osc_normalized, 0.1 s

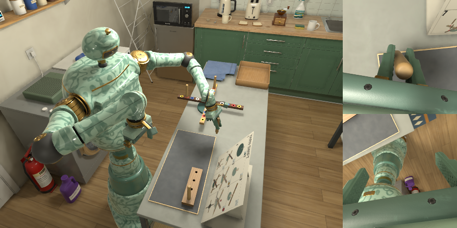R 370 -225 442, 0 0 -100, 0 -100 0, 110. L 493 314 157, 41 -1 -91, -6 -100 -1, 17. Base. Camera 809 -682 1127, -41 64 -65, 86 52 -3

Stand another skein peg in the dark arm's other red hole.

[0.000, 0.000, 0.000, 0.000, 0.000, 0.000, -1.00, -0.015, 0.155, 0.003, 0.005, 0.006, 0.061, 0.99, 0.000, 0.000, 0.000]
